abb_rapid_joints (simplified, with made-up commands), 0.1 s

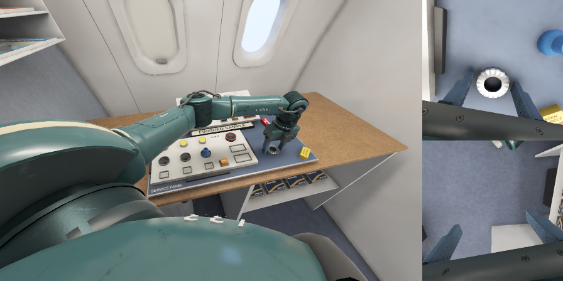R joints 100 108 -78 129 -79 108 -125, 243 -440 201, 1 0 -100, 54 84 0, 110. L joints 77 13 -80 63 -104 90 98, 562 66 37, 0 0 -100, 75 -66 0, 66. Torso joints 363. Base. Head 36 45. Camera 95 47 473, 58 41 -71, 58 -81 0
T_ROB_R: MoveAbsJ [100.0,108.2,-77.5,129.1,-78.5,108.5,-124.9], v10, fine, tool0;
T_ROB_R: g_MoveTo 110.0;
T_ROB_L: MoveAbsJ [76.7,12.8,-80.3,62.5,-104.4,89.8,97.5], v10, fine, tool0;
T_ROB_L: g_MoveTo 65.7;
Set_torso [362.6];
Set_base [0.0,0.0,0.0];
Set_head [35.6,45.0];

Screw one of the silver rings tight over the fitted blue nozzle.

T_ROB_L: MoveAbsJ [76.8,12.8,-80.3,62.6,-104.4,89.9,97.5], v10, fine, tool0;
T_ROB_L: g_MoveTo 25.7;
Set_base [-0.1,-0.2,0.0];
